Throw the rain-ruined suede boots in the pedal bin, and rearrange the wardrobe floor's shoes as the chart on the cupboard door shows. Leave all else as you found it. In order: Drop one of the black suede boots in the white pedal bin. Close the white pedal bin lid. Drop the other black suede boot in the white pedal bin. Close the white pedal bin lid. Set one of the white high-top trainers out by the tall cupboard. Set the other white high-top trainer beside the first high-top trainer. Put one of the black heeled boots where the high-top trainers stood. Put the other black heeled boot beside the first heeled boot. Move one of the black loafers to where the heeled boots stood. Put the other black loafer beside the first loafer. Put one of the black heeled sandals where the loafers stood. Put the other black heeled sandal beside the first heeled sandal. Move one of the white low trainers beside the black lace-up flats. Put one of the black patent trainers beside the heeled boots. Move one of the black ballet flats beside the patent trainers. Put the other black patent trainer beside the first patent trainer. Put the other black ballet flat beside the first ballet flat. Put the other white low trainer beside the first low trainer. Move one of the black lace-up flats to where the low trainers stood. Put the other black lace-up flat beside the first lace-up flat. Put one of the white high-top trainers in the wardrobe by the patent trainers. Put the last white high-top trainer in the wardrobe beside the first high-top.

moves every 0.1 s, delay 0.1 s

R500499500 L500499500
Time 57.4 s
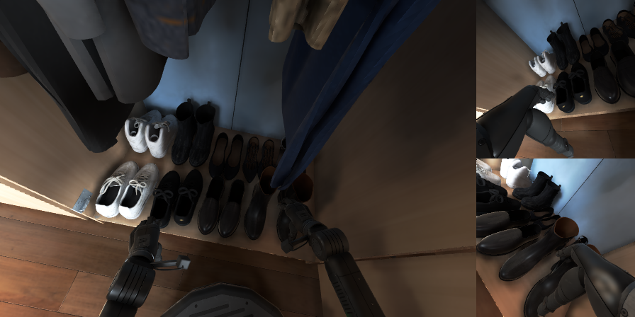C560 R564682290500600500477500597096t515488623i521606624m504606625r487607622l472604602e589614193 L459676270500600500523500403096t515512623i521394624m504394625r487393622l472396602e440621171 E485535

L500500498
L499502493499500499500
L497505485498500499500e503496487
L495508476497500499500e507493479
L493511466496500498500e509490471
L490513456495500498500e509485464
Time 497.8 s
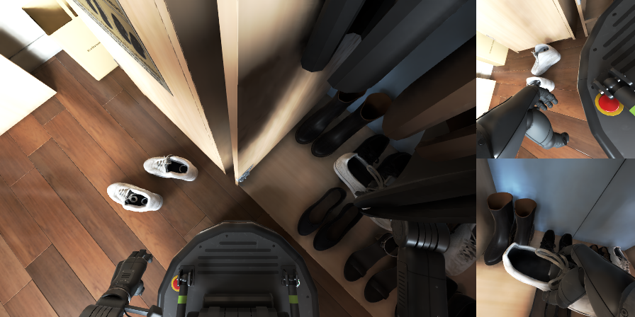C577 R601655264477594523587509548068t515509625i521591626m504592625r488593621l472598606e576602163 L429674198488594467499467406063t515492624i521414625m504414625r487414622l473412610e428568134 E500546

R529504507503518499500e505508514
R529509511503518500500e504511520
R528512514503518501500e498515526
R527514515503518501500e498516529
R526513515503519501500e504513529
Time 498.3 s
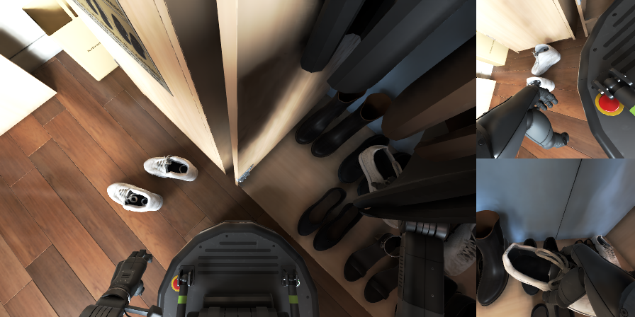C577 R617659269487592536598507517068t515509625i521591626m504592625r488593621l472598606e577607171 L429674198488594467499467406063t515492624i521414625m504414625r487414622l473412610e428568134 E500546

R526511514503519501500e502512530
R526510515503518501500e496513533
R524510514503518501500e493512535
R522509514503519501500e501508531
R521507514504519500500e507505530
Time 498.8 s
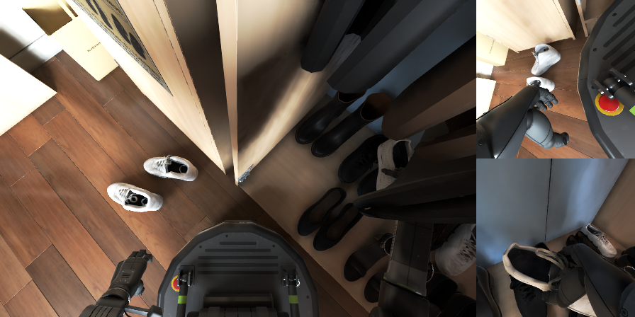C577 R632666278498590544598510484068t515509625i521591626m504592625r488593621l472598606e576614188 L429674198488594467499467406063t515492624i521414625m504414625r487414622l473412610e428568134 E500546

R521506514504518500500t502540491r500492501l499500500
R518505513504516500500
R515503511503514500500
R512502509502512500500
R509501508502510500500
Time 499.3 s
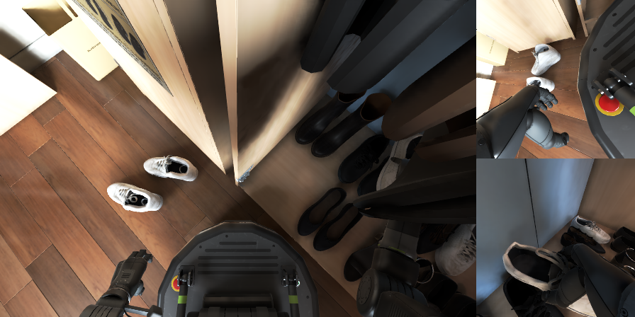C577 R642671285512587548588512455068t516509625i521591626m504592625r487593622l472597606e577617204 L429674198488594467499467406063t515492624i521414625m504414625r487414622l473412610e428568134 E500546

R506500506502507500500
R503499502
hold
R500497500500500500500
hold
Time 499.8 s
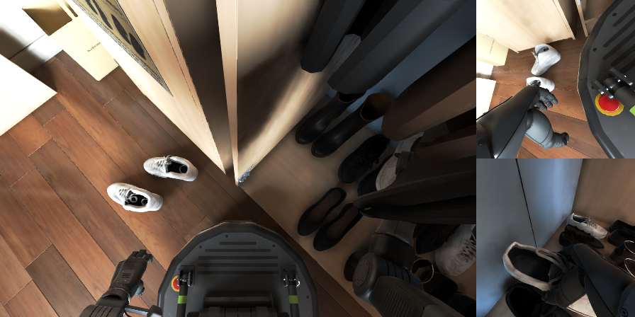C577 R646672287517586549583514446068t516509625i521591626m504592625r487593622l472597606e576617210 L429674198488594467499467406063t515492624i521414625m504414625r487414622l473412610e428568134 E500546

B498498499
Rt500540490r501494500l501500500 B494492496
B487484493
B480475489
Rt500540491l500501499 B473467486
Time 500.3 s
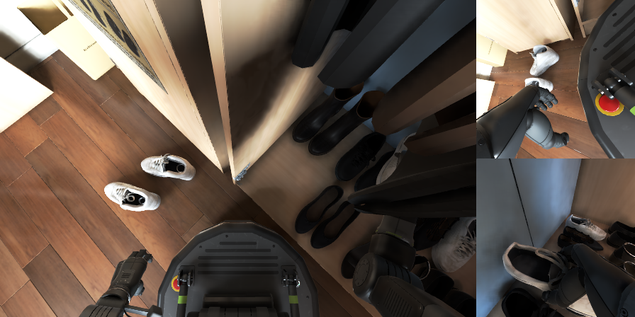C577 R646671287517586548583513446068t516508624i521591626m504592625r488593622l472598606e577617210 L430675198489594467499466406063t515492624i521414625m504414625r487414622l473412610e429568134 E500546

B468461483
B464456481
Rl499500500 B461452480
B459449479
B457447477
